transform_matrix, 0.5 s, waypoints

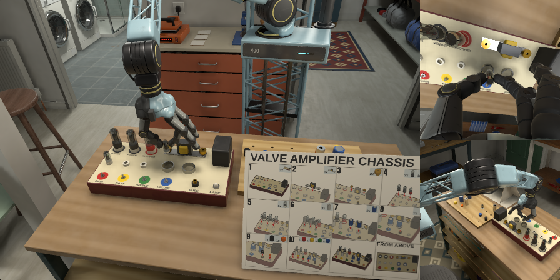R 733 -234 153, -3 6 -100, -33 94 7, 13, tips 0 -19 175, 30 95 176, 0 17 177, -30 98 175. Base. Camera 1363 160 708, -74 -29 -61, -33 94 -5
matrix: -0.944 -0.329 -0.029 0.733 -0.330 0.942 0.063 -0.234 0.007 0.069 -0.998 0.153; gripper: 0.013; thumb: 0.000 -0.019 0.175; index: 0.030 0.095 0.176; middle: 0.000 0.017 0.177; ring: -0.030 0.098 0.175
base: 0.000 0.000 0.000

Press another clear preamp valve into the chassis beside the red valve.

matrix: -0.996 -0.094 -0.011 0.764 -0.095 0.994 0.062 -0.315 0.005 0.063 -0.998 0.125; gripper: 0.000; thumb: 0.000 0.010 0.160; index: 0.030 0.094 0.176; middle: 0.000 -0.026 0.151
